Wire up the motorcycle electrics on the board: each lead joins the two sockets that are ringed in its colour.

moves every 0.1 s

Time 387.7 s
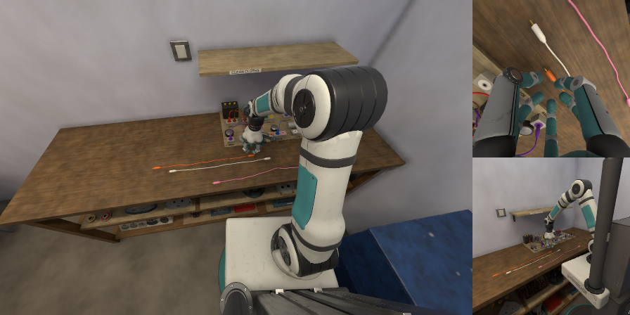C555 R521663378498600500401498483038t500464646i521493647m513518647r487518647l479493647e540538299

hold
hold
hold
Ri496501500l503501500
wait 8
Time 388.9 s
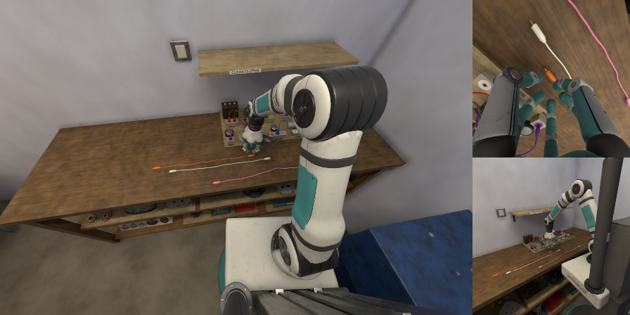C555 R521663378498600500401498483038t500464646i517494647m513518647r487518647l482494647e540538299

R500505498
R498511498
R497516498500499501500
R498517498
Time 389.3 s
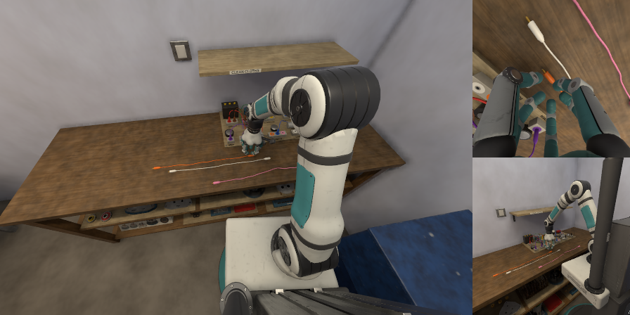C555 R520667378497600500402497482038t500464646i517494647m513518647r487518647l482494647e539539301

R499515498500499500500
R500513498
R500511499
R501509499
